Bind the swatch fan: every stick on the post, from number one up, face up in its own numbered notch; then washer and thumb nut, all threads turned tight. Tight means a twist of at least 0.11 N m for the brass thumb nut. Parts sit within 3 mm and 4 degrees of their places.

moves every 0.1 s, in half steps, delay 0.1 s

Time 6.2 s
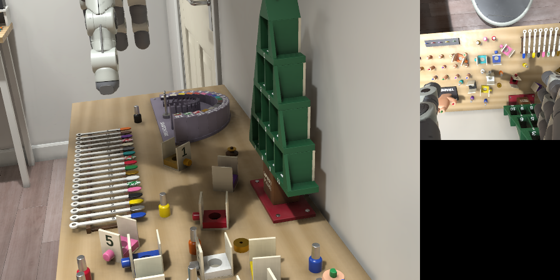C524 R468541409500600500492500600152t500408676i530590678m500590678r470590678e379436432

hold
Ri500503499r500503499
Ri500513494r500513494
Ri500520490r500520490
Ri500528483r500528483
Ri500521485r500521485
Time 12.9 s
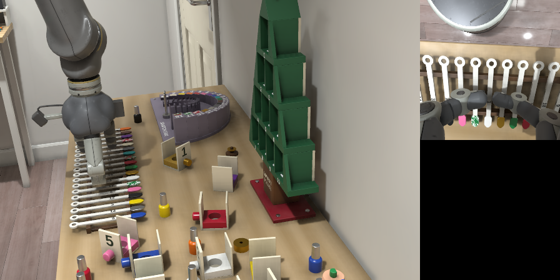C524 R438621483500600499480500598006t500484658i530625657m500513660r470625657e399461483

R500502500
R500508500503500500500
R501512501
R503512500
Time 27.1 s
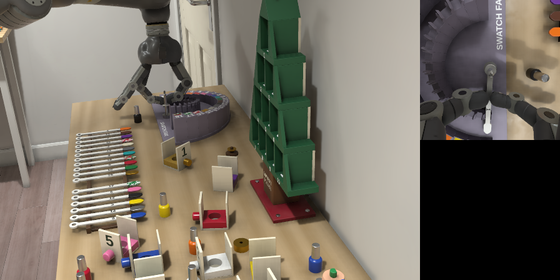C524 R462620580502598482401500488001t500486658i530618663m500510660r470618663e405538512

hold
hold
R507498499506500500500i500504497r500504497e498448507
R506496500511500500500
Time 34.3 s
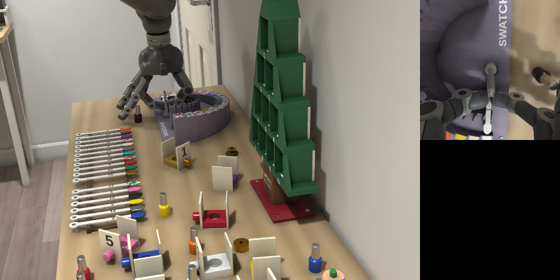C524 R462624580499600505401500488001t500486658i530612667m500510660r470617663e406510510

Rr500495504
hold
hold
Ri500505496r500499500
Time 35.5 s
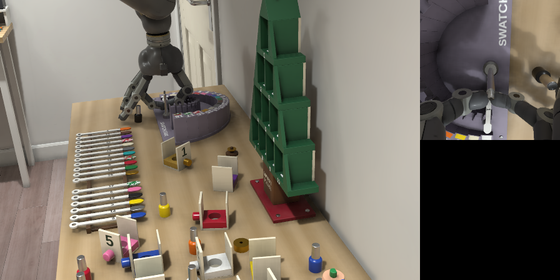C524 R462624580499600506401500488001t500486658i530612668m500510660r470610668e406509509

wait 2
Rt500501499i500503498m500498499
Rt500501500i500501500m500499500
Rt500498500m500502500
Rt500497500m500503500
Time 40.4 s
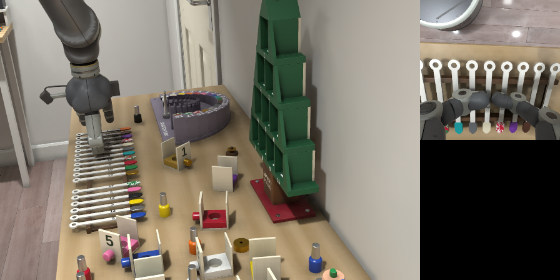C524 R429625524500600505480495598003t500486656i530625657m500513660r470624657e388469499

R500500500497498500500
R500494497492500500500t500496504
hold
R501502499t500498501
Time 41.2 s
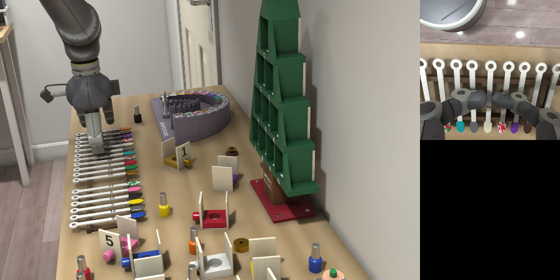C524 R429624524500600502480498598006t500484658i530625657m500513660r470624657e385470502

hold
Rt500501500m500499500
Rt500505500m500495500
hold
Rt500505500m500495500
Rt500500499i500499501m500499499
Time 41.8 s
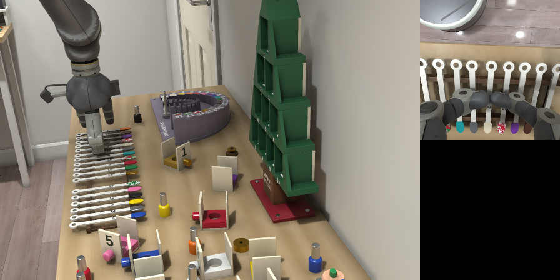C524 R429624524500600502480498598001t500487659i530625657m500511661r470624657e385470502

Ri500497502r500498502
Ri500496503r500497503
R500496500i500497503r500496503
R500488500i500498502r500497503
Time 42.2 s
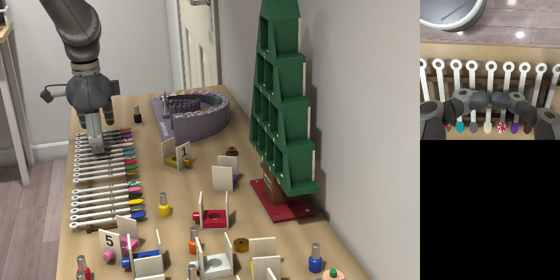C524 R429624524500600502480498598001t500486658i530621660m500511660r470622660e385469501

R500476500
R500468500r500499501
R501474499r500501499
Rr500501499
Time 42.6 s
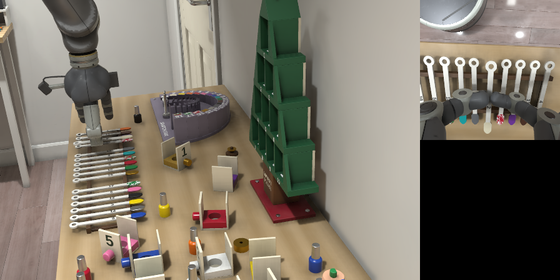C524 R429619524500600502480498598001t500486658i530620661m500511660r470620661e382466499

Rr500500499
Rm500499499r500499501
Rm500498499r500499501
R503484506499496499500t500502499i500497503m500496498r500496503
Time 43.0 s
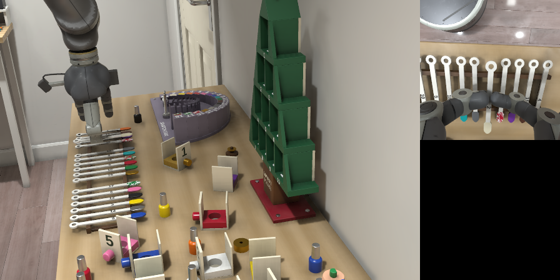C524 R429619524500600502480498598001t500486658i530620661m500511660r470621661e382466499

R508464514499490499500i500493505r500495504
R521440535500478500500i500493505r500494505
R538422558499462501500r500493505e489484491
R554434584499446501500i500494504r500496503e505508506
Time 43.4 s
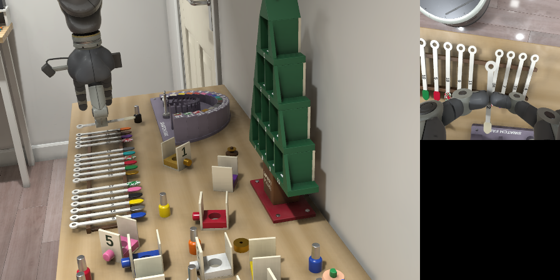C524 R432608530500600502468499595001t500486658i530613666m500510660r470615665e380463498

R566462606500432500500i500494504
R571486611499426499500i500494504r500498501
R571498609499428499500
R564502601500434500500
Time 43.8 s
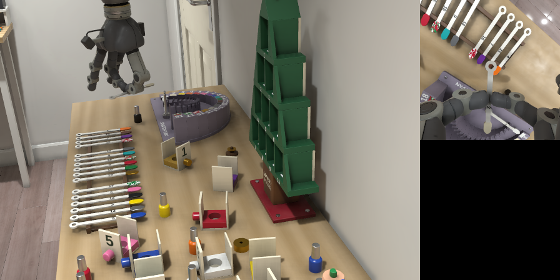C524 R446601552500600500425500566001t500486658i530607670m500510660r470610668e386469501

R558500591503440500500r500497502e549578529
R554500584503444500500
R547508577501450499500
R542518568503456497500
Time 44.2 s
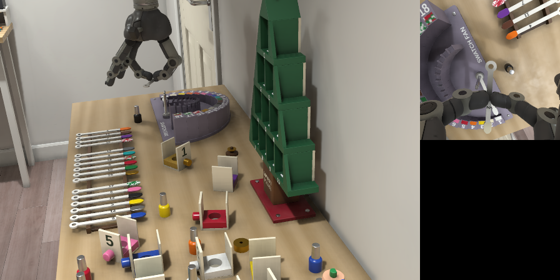C524 R460601574499600499402499521001t500486658i530606671m500510660r470607670e399493508

R531522548503470497500
R515522525501486499500
R507518510503494500500
R503516503
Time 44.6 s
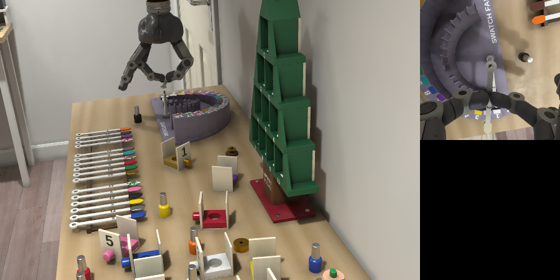C524 R464606581499600499400499505001t500486658i530606671m500510660r470607670e404506510

R501514501
R499512501
R499508501501500499500
R500506500
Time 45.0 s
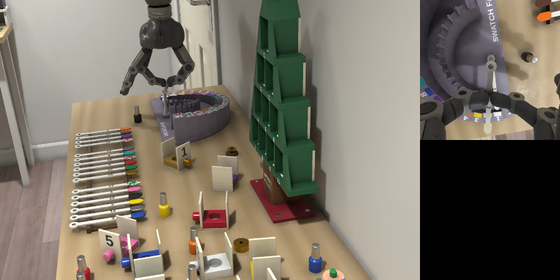C524 R464609581500600500400500505001t500486658i530606671m500510660r470607670e404507510

hold
R500502500
hold
hold
hold
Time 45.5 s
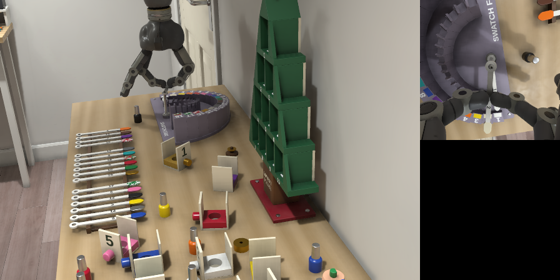C524 R464609581500600500400500505001t500486658i530606671m500510660r470607670e404507510

R500502500
hold
R499504499
hold
R500504500
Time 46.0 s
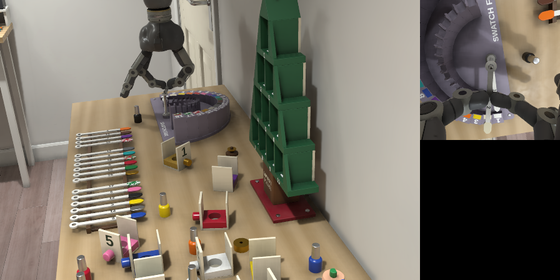C524 R464610581500600500400500505001t500486658i530606671m500510660r470607670e404507510

R500504500
R500504500
hold
hold
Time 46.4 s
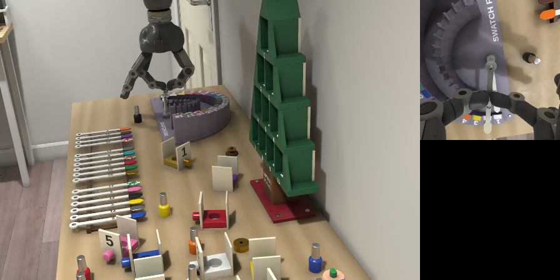C524 R464611581500600500400500505001t500486658i530606671m500510660r470607670e404508511

hold
R501506499
R500512500
R500518500
R500522500
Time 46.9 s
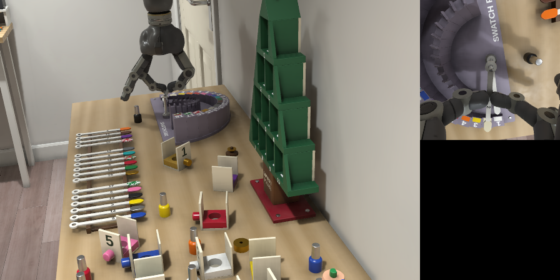C524 R464613581500600500400500505001t500486658i530606671m500510660r470607670e404508511

R500524500
R500522500
R500520500
R499522499
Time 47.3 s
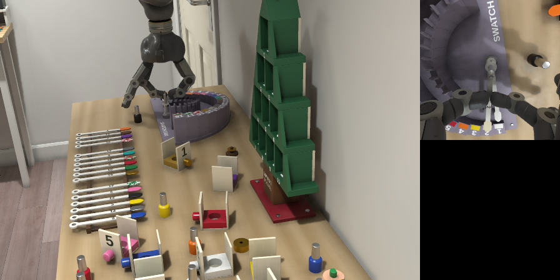C524 R464618581500600500400500505001t500486658i530606671m500510660r470607670e405513511

R500520500
R501514499
R501510499
R500508500
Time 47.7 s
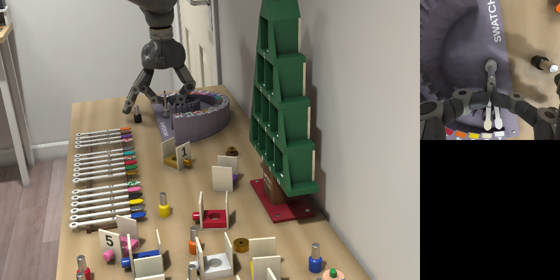C524 R464622581500600500400500505001t500486658i530606671m500510660r470607670e405515511

R500506500
R500504500
hold
hold
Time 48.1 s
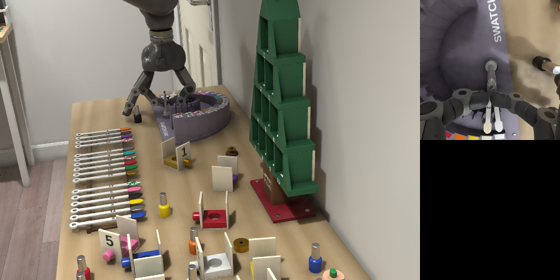C524 R464623581500600500400500505001t500486658i530606671m500510660r470607670e405516511

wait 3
Rt500501499m500498499
R500500500500502500500t500499500m500499500
Rt500498500m500502500
R500496500
R500478500t500499500i500504497r500504497
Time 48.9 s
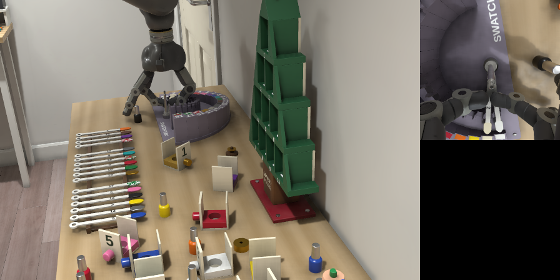C524 R464623581500600500400500506002t500485658i530606671m500511660r470607670e405516511

R500456500i500511492r500511493
R499430499i500514490m500501500r500513490
R499416496499502501500i500512491r500512491
R496430481499506501500i500508493r500508493
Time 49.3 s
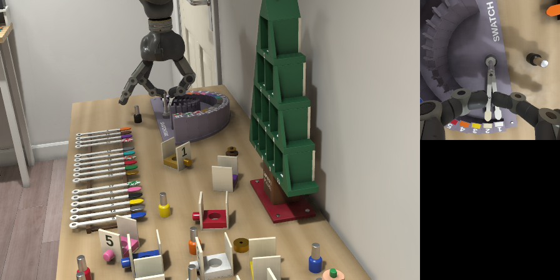C524 R464611581500600501400500506005t500485658i530617663m500512660r470617663e404506510

R493458460500512500500i500505496
R487480436500520500500r500501499e479420484
R485492416499526501500i500502499r500505496
R479500399499530501500r500505496
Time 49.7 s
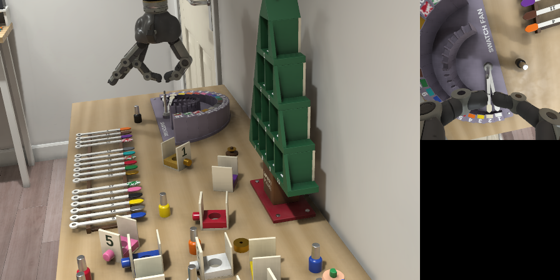C524 R463603573500600501401500516005t500485658i530624657m500513660r470620661e401492507

R479500383499536501500
R476498375497538500500
R473500372497538500500
R473502372499538501500e480438458
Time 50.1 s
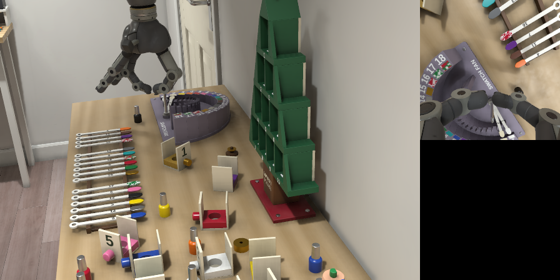C524 R457603544501600500410500544005t500485658i530625657m500513660r470623658e396470495

R475500370499540501500e483446458
R473500369499540501500r500502498e486452456
R473500369499540501500e489458456
R475500370499540501500e493462454
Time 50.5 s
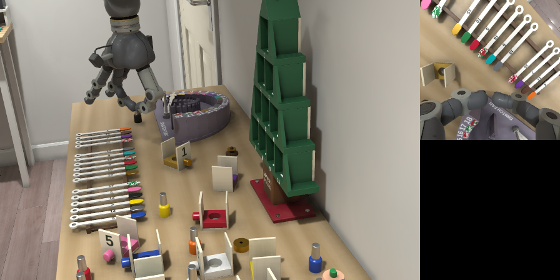C524 R452603515501600501428500570005t500485658i530625657m500513660r470623658e392458485

R475500370499538501500e497466453
R475500370499538501500e499470452
R473500372499540501500e502472452
R475506376499538501500e507480455
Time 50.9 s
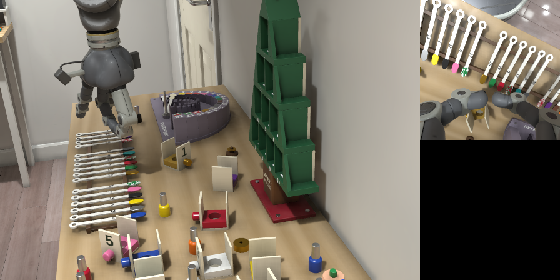C524 R446603486500600501453499588005t500485658i530625657m500513660r470623659e392451474

R479516383499536501500
R482540402499530501500
R487570430499520501500
R492578459499512501500
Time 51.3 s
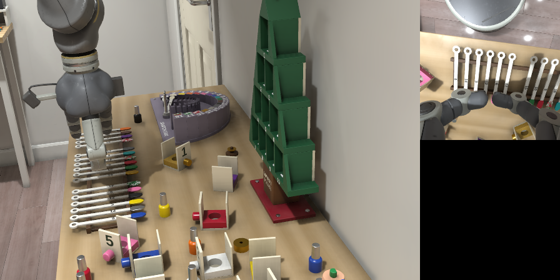C524 R441610463500600501476499597005t500485658i530625657m500513660r470623659e402453465

R496564484
R497538497
hold
R500500500
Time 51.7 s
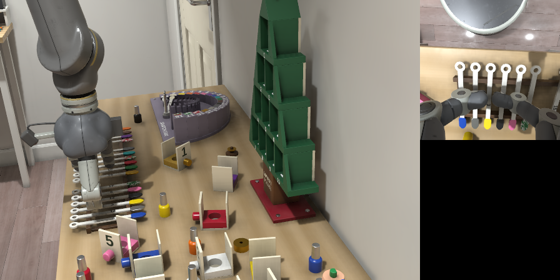C524 R440621459499600500480500598005t500485658i530624657m500513660r470623659e410459463

hold
hold
R500504500
R501512501501500499500
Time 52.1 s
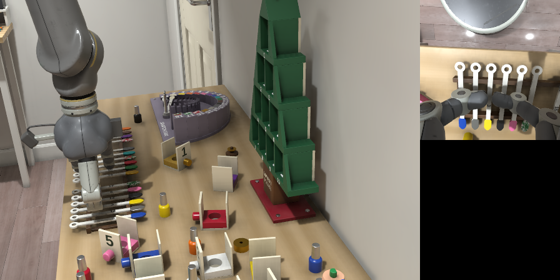C524 R441622459500600500480500598005t500485658i530624657m500513660r470623659e410459463

R501514501503502500500
R501512499
R500508500
R500502500
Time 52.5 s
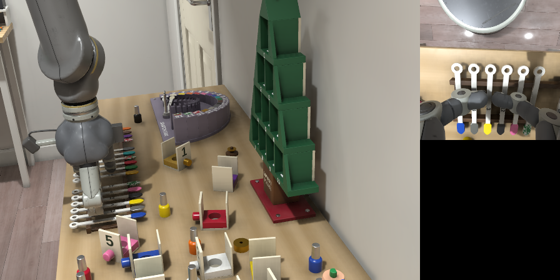C524 R441624459499600501481499598005t500485658i530624657m500513660r470623659e413461461

hold
hold
Rt500505500m500495500r500502498
hold
Rm500495500
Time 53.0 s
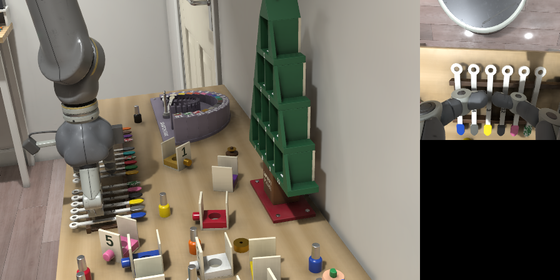C524 R441624459500600501480499598001t500487658i530624657m500511660r470622659e413461461

Rt500500499m500498499r500502498
Ri500499501r500501499
R500494500i500498502
R500484500r500501499
